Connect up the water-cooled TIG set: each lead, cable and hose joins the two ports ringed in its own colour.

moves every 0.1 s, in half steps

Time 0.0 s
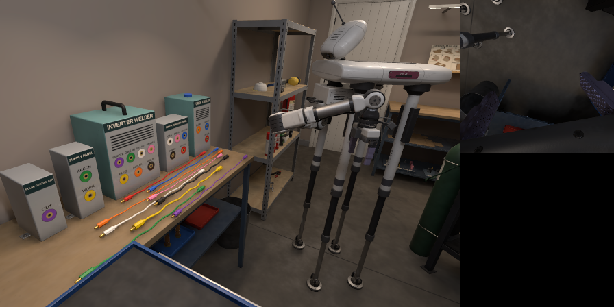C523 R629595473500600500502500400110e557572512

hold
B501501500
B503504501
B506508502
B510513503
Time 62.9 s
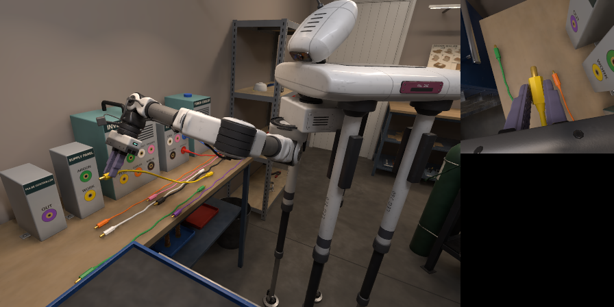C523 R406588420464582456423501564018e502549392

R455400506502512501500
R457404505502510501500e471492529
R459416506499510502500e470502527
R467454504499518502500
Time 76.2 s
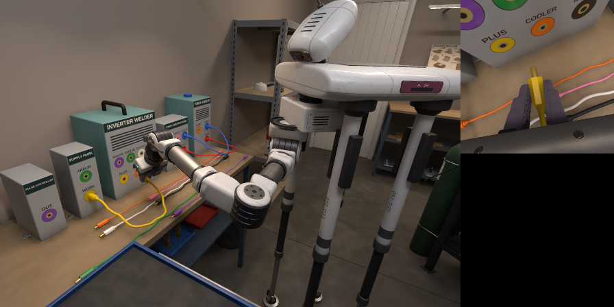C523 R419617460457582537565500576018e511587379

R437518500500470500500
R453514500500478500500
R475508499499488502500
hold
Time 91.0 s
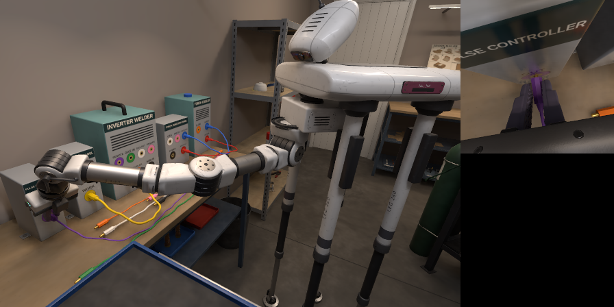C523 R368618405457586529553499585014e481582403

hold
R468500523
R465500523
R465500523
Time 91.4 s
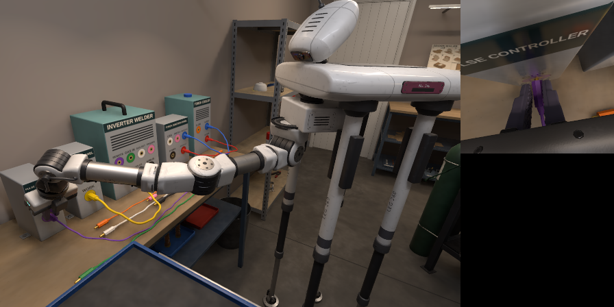C523 R367618406457586528553499585015e480582404

hold
hold
hold
R468500523
R464500525
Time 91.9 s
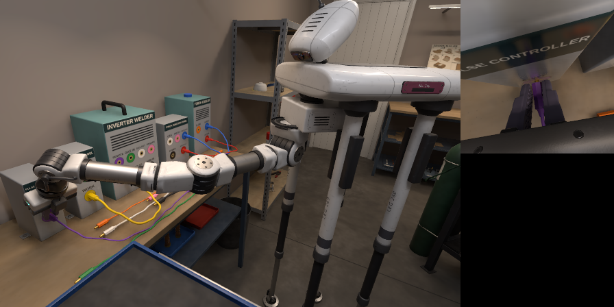C523 R366618406457586528553499585015e480582405

hold
hold
R469500521
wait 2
R487500511
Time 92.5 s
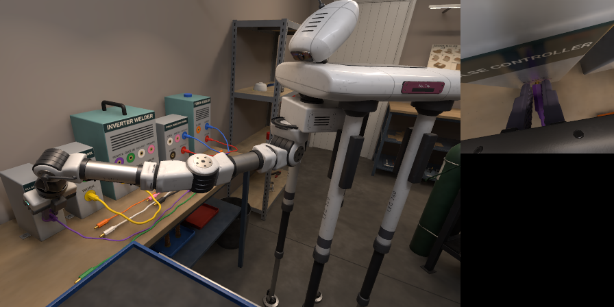C523 R366618406457586528553498585014e479581406

R501500503
R504500500
hold
hold
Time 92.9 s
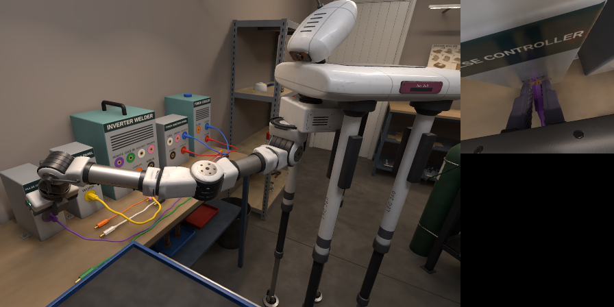C523 R366618406453583529553501585014e483584401

R500500500500500500500 B500500500
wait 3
R499500502500500500510
R500500500500500500505
hold
hold
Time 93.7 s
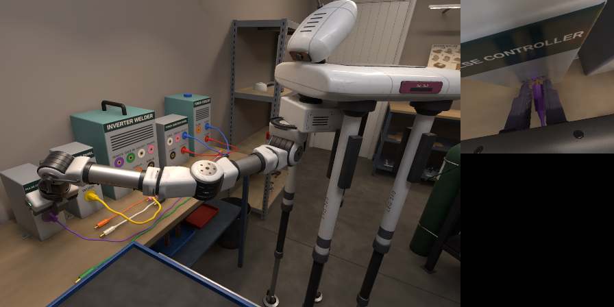C523 R366618406453583529553501585017e483584401

hold
hold
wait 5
R502500501
hold
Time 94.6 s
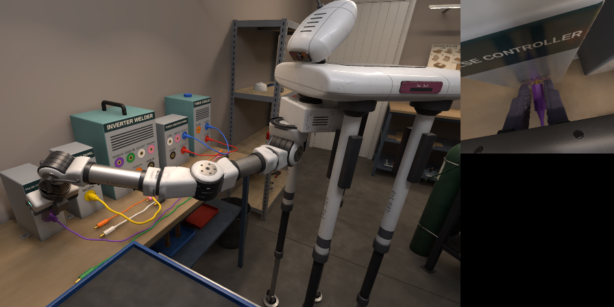C523 R366618407453583529553501585019e483584401

hold
hold
R510502494
R522504487
R529506482
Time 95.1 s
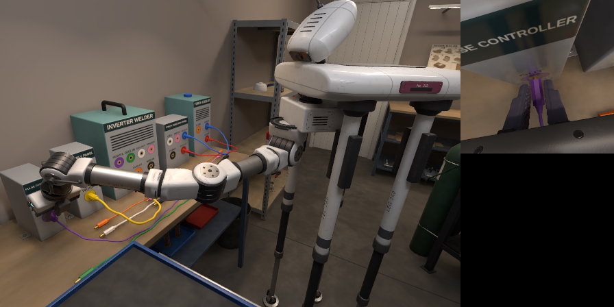C523 R368619405453583529553501585019e485585398

R531506483503502499500
R528508484
R523506488500500500500
R514504492
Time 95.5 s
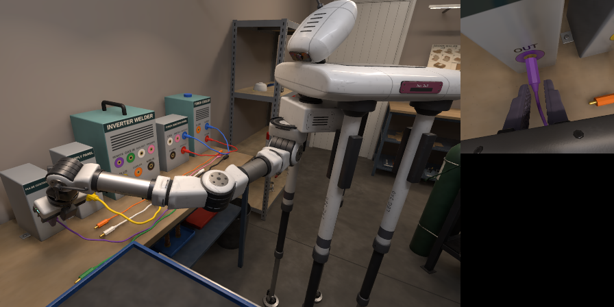C523 R374620402453583530553500585019e491587392

hold
R500500500
hold
R500500500500500500492
R500500500
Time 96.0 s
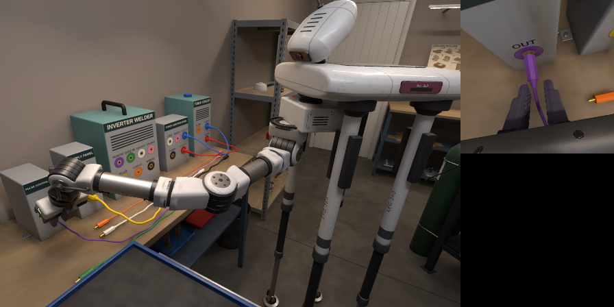C523 R375620402453583529553500585019e492587392

hold
hold
hold
hold
R492500505
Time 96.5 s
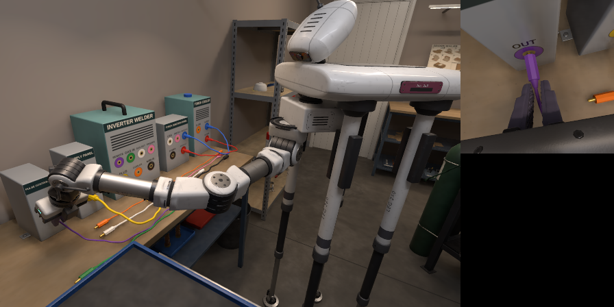C523 R375620402453583529553500585011e492587392

R486500508
R482500510
R480500514
R477502519502502501497
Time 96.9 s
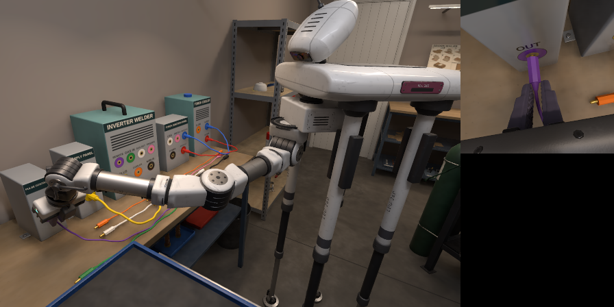C523 R373620401454584529553500585012e490586394

R473502521501502503500
hold
R473504521501502505509
hold
